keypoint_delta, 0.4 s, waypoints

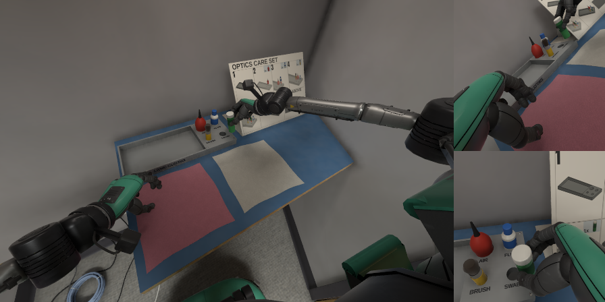R 36 388 552, -58 81 0, -4 -3 100, 23, tips 15 28 124, 23 66 125, 6 65 125, -10 43 56, -22 42 51. L -181 412 227, 20 91 37, -3 38 -92, 36, tips 14 -22 124, 24 -72 126, 6 -72 125, -10 -40 66, -22 -39 59. Base. Head -23 40. Camera 494, 3 71 70, 100 -4 0

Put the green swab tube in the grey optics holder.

R492524513468473515470474484t500509498i500496499m500493498r499500500l500500500 L500500500500498504500502496t500499500i500500500r500500500l501499500 B500500500 E501500
